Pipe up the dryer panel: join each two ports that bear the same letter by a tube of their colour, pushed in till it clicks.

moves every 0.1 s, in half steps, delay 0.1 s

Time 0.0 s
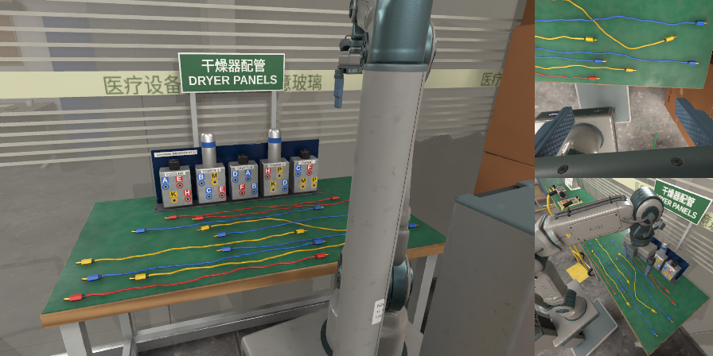C521 R564534468500600499591500541110e554500385

hold
R490502500504498503500
R474504499511496506500
R452508497521492508500
R433512498528488513500
R419514497533484518500
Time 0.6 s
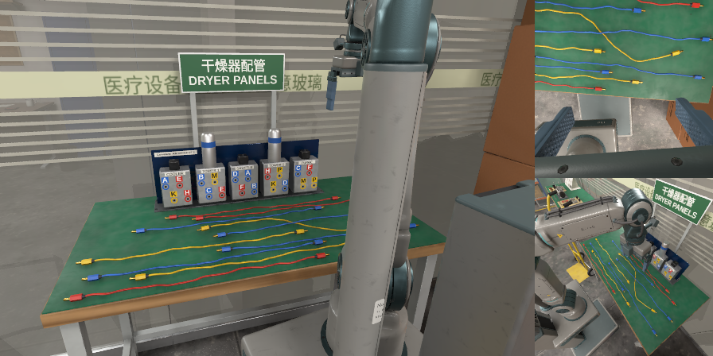C521 R557536468495599510589500545110e553499379

R409516497537482521500
R407516497537484521500
R415514498535486521500
R433512500527488519500
R449510499519490516500
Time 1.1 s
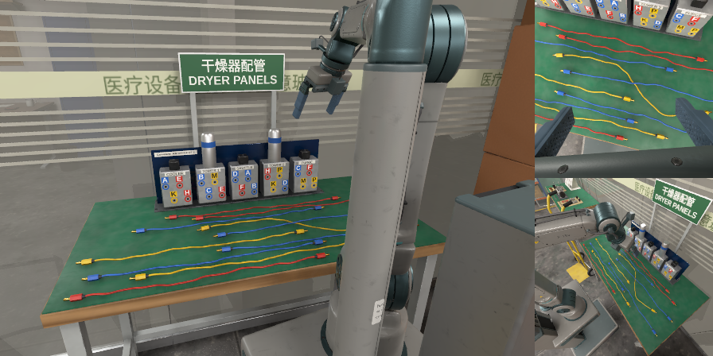C521 R532541467471587540581500558110e550500357

R469506500513494508500
R488502500506496503500
hold
R502500500
R502500500500500500460
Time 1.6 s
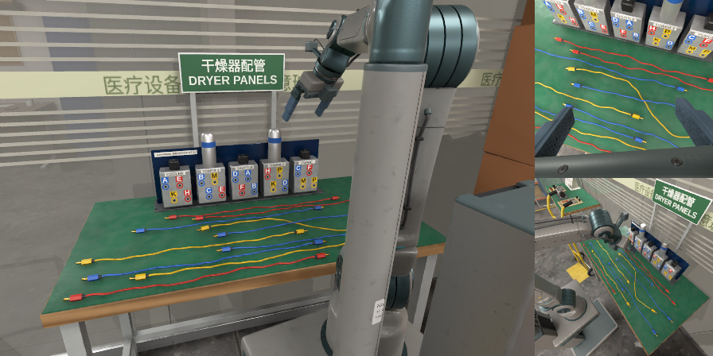C521 R528541467467584544579500561110e551500354

R503506505500506500460
R504516511500512500460
R509532520500520500460
R513544527500530500460
R517558538498540500484
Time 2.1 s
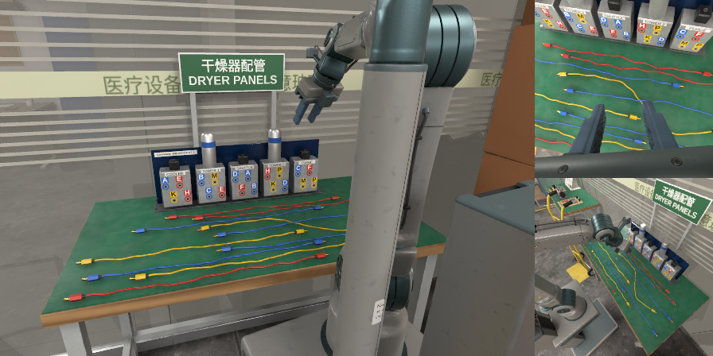C521 R530548471474584548588500548029e550500355

R520572544498548500500
R523582551498554500500
R525584551498558500500
R527586552498558500500
R527586552500558500500
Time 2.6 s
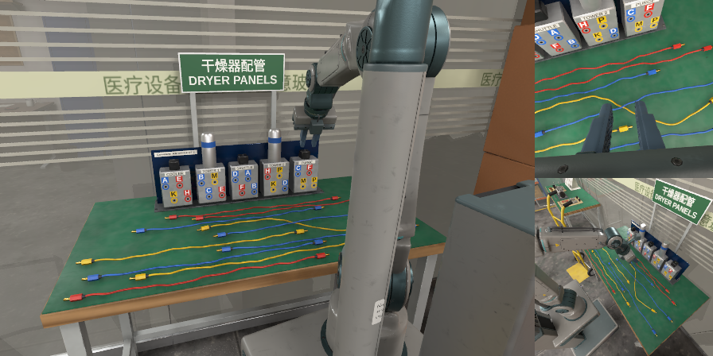C521 R535567483497585553600500505024e548499365

R525586551500558502500
R525586551500558502500
R525584551498560500500
R525584551498560500500
R525584551500558502500
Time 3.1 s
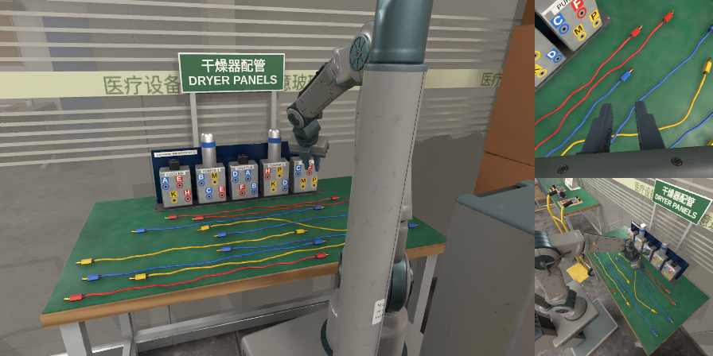C521 R542591497525586545588499453024e552501392

R527586550500558502500
R526584548500558502500e493556613
R523584549500556500500
R523574543500550500500
R518562536502542502500
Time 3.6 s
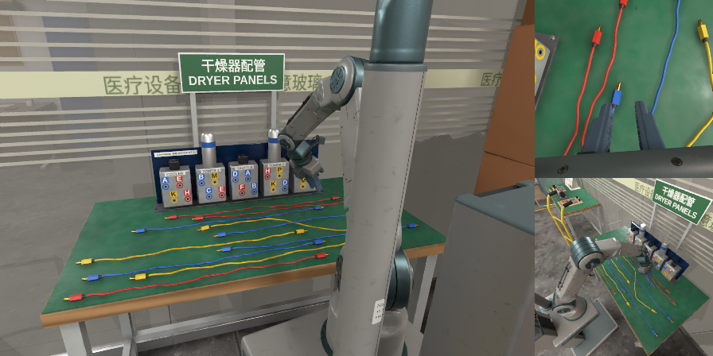C521 R549614511544586525551499414024e551515423

R514546525502532502500
R511532518500524500500
R504518511500514500500
R501508504
hold
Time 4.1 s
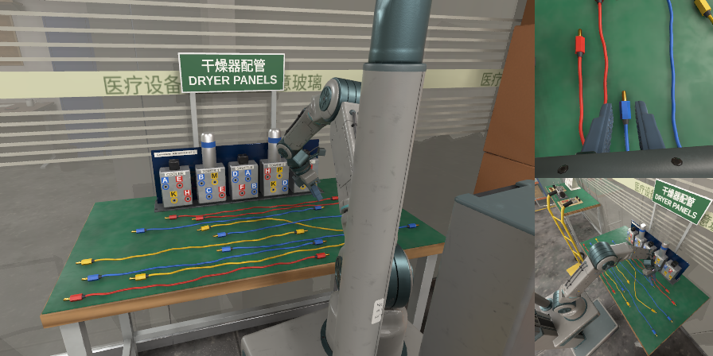C521 R552624516548587515530500404024e548527437

hold
R500524500500500500500
R500548500500502500500
R500550500
R498538500e503518517
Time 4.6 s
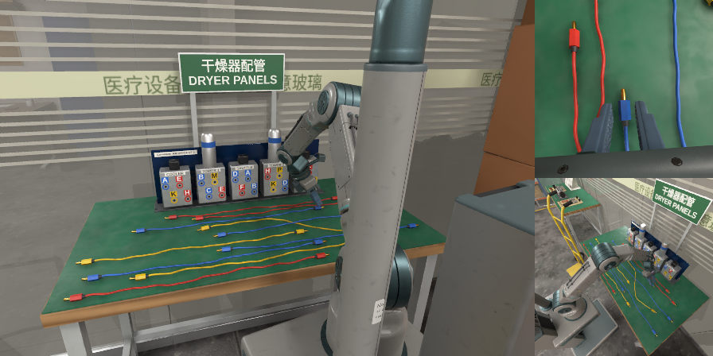C521 R552630517548587514529500404024e547529439

R500520500
hold
hold
hold
R500500500500502500476
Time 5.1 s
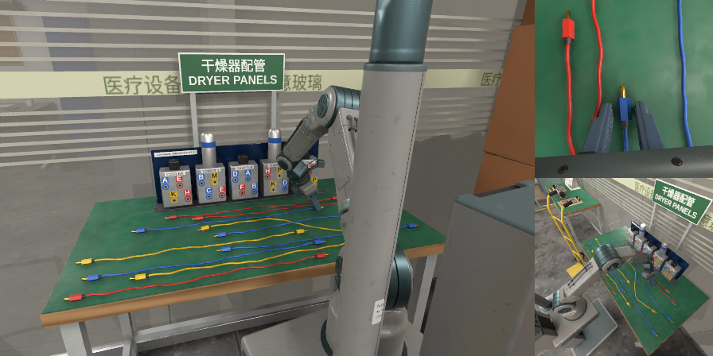C521 R552634517548587514529500404024e548531441

hold
hold
hold
R500496500500498500500
R498482500500488500500
R493466503500478500500
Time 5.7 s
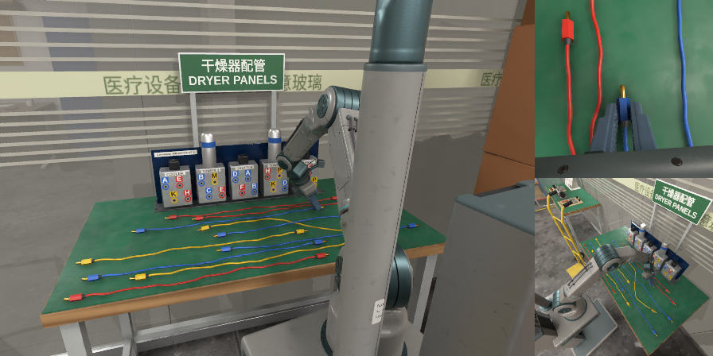C521 R552634517548586514529500404014e548531441

R487464506500466500500
R482472511500456500500
R477482512500450500500
R473486513500448500500
R473490513500448500500
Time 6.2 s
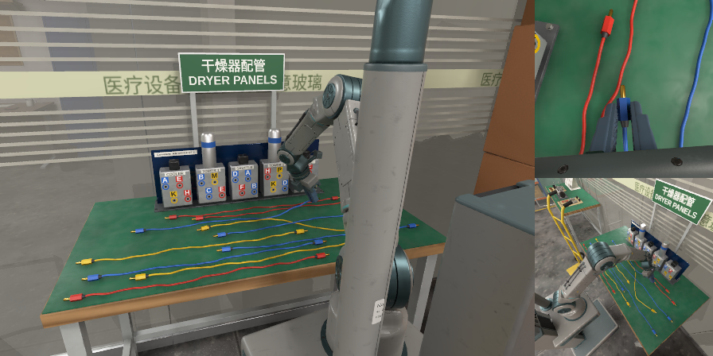C521 R547626519539586531563500423014e550523434

R471494513500448500500e523488486
R471496513500448500500
R473496511500448502500
R473494513500448502500
R473496513500448500500
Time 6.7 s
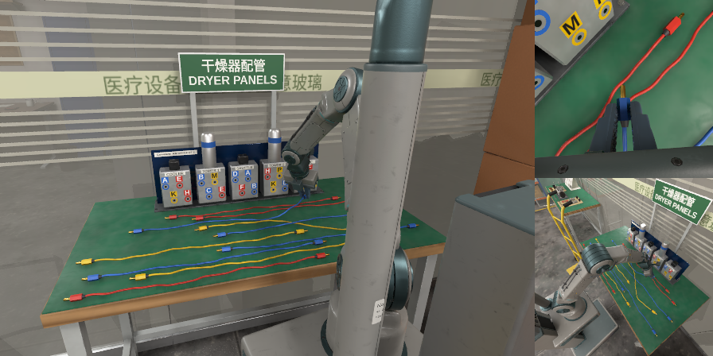C521 R539624522519587546593500462014e557521431

R471498515502446500500
R468498517502448500500
R468502518500450500500e554524516
R467506522500452500500e558534525
R471510525500460500500
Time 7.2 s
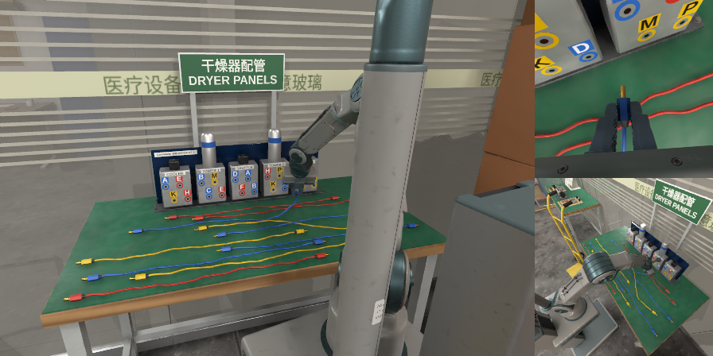C521 R531624526497586550600500506014e566524432

R473510524500470500500
R483508515500484500500
hold
hold
R500500500500500500500
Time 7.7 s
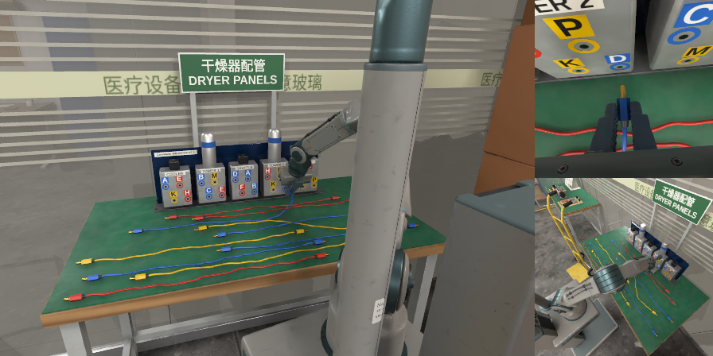C521 R526626531486586548596500528014e573531438

hold
hold
R499500508500498500500
R495500517500496500500
R494502521
R492500519502498500500
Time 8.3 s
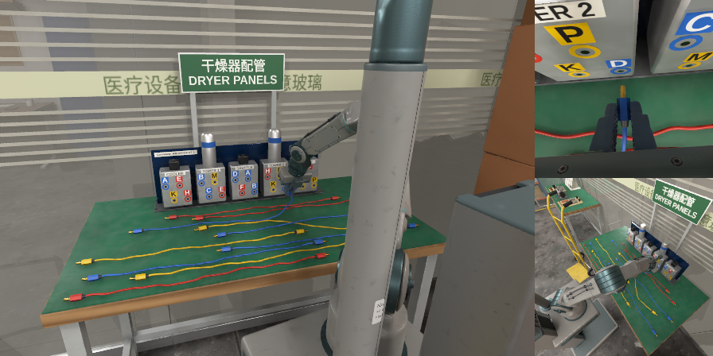C521 R525626533485587548596500530014e574532439

R493500517
R497498518
R495500517
R494500523
R492502523
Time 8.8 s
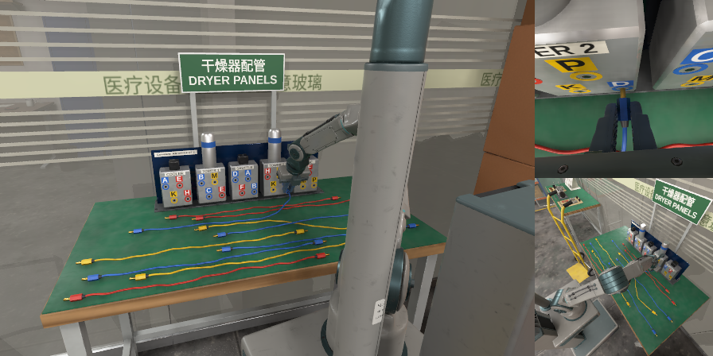C521 R524626538485586548595500530014e573536443

R491500525
R491500527
R491500527
hold
R495500517
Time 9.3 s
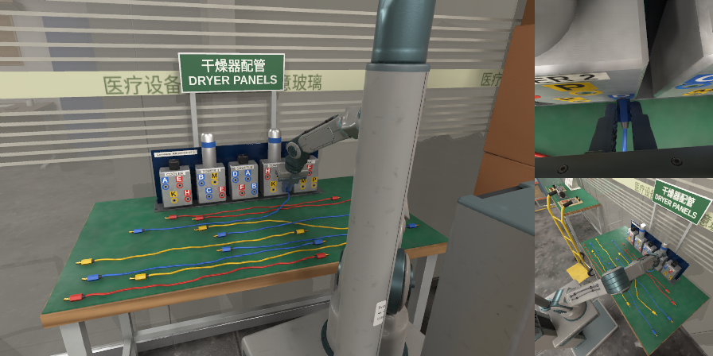C521 R523626540485587546595500530014e572539445

R499500508
R500500500
R500500498
hold
hold
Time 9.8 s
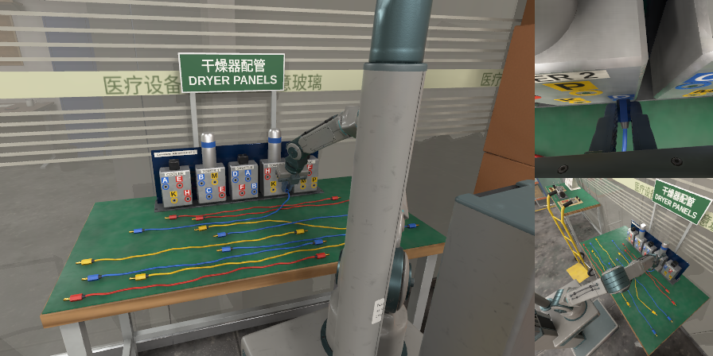C521 R523626540485586548595500530014e572537444

R498500498500498500510
R498500498500498500506
hold
R502500500
hold
